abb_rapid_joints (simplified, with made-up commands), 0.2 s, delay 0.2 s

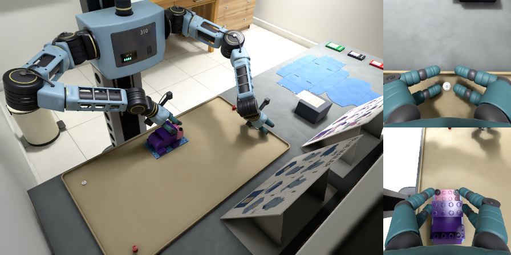R joints 100 51 -113 123 -74 38 -120, 390 -28 109, 1 63 -78, 100 -1 0, 43, tips 19 -30 131, 19 29 131, -19 36 132, -19 -36 132. L joints 82 29 -106 65 -119 94 42, 566 337 21, 0 63 -77, 100 0 0, 21, tips 19 19 109, 19 -18 109, -19 -18 109, -19 18 109. Torso joints 618. Base. Camera 987 -468 805, -53 48 -70, 64 77 4
T_ROB_R: MoveAbsJ [100.2,50.9,-113.3,122.7,-74.1,37.6,-119.6], v10, fine, tool0;
T_ROB_R: g_MoveTo 42.6;
T_ROB_R: Set_thumb [18.6,-29.6,130.9];
T_ROB_R: Set_index [18.6,29.2,131.1];
T_ROB_R: Set_middle [-18.6,36.4,131.7];
T_ROB_R: Set_ring [-18.6,-36.5,131.8];
T_ROB_L: MoveAbsJ [81.7,28.9,-105.8,65.0,-118.8,94.4,41.5], v10, fine, tool0;
T_ROB_L: g_MoveTo 20.8;
T_ROB_L: Set_thumb [18.6,18.8,109.2];
T_ROB_L: Set_index [18.6,-18.2,108.8];
T_ROB_L: Set_middle [-18.6,-18.0,108.7];
T_ROB_L: Set_ring [-18.6,18.3,109.1];
Set_torso [617.6];
Set_base [0.0,0.0,0.0];

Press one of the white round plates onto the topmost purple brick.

T_ROB_R: MoveAbsJ [99.6,50.7,-113.5,122.2,-74.2,37.3,-120.1], v20, fine, tool0;
T_ROB_R: g_MoveTo 43.0;
T_ROB_R: Set_thumb [18.6,-29.6,130.4];
T_ROB_R: Set_index [18.6,29.7,131.0];
T_ROB_R: Set_middle [-18.6,-8.6,114.7];
T_ROB_R: Set_ring [-18.6,8.5,114.8];
T_ROB_L: MoveAbsJ [81.6,28.8,-105.9,64.9,-118.8,94.1,41.6], v10, fine, tool0;
T_ROB_L: g_MoveTo 21.2;
T_ROB_L: Set_thumb [18.6,18.9,109.3];
T_ROB_L: Set_index [18.6,-18.7,109.3];
T_ROB_L: Set_middle [-18.6,-18.4,109.3];
T_ROB_L: Set_ring [-18.6,18.7,109.5];
Set_base [0.1,0.0,0.0];
